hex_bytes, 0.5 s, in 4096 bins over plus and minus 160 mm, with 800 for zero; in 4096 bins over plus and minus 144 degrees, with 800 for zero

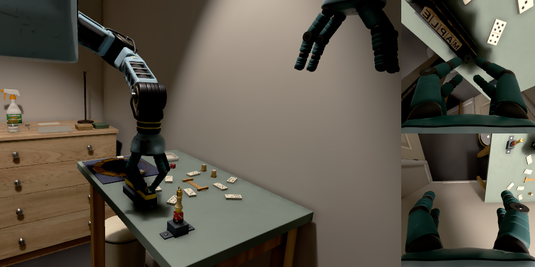R 229 -39 461, 0 100 0, -59 0 81, 112, tips 19 -66 131, 19 66 131, -19 66 131, -19 -66 131. L -119 270 662, 0 100 0, 100 0 -8, 22, tips 19 19 131, 19 -19 131, -19 -18 131, -19 18 130. Base. Camera 343, 1 20 98, 100 -6 0

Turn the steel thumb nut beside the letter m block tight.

8008008008008008000008008008008008008008008008008008008008888D5850800801476CB680080080080080080080080080080080C7FD800800800
